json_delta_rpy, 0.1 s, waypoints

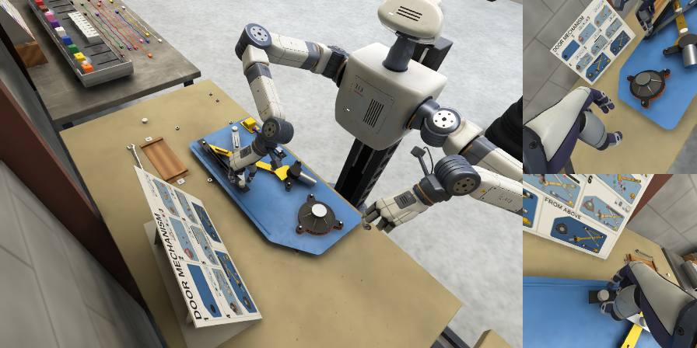R 594 -87 76, -1 0 -100, 86 -51 -1, 16, tips 15 25 125, 15 69 126, 7 43 73, -10 40 66, -21 39 59. L 421 299 162, 0 -1 -100, -91 42 0, 47, tips 15 -16 124, 24 -78 125, 6 -78 125, -10 -41 66, -21 -39 60. Base. Camera 946 386 826, -43 -47 -77, -78 62 6

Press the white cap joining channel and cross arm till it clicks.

{"right": {"position": {"x": 0.2, "y": -0.1, "z": 4.3}, "rotation": {"roll": 0.1, "pitch": -0.4, "yaw": 0.1}, "grip": 0.16, "thumb": {"thumb_x": -0.1, "thumb_y": 0.1, "thumb_z": 0.0}, "index": {"index_x": -0.1, "index_y": -0.5, "index_z": -0.1}, "middle": {"middle_x": 0.0, "middle_y": 0.3, "middle_z": 0.6}, "ring": {"ring_x": 0.0, "ring_y": -0.5, "ring_z": -0.7}, "little": {"little_x": -0.5, "little_y": 0.1, "little_z": -0.8}}, "left": {"position": {"x": 0.1, "y": 0.0, "z": -0.1}, "grip": 0.49, "thumb": {"thumb_x": 0.1, "thumb_y": -0.1, "thumb_z": 0.0}, "index": {"index_x": 0.0, "index_y": 0.1, "index_z": 0.0}, "middle": {"middle_x": -0.1, "middle_y": -0.8, "middle_z": 0.0}, "ring": {"ring_x": 0.0, "ring_y": -0.1, "ring_z": 0.0}, "little": {"little_x": 0.2, "little_y": 0.1, "little_z": 0.0}}, "base": {"forward": 0.1, "left": -0.2, "turn_left": 0.0}}
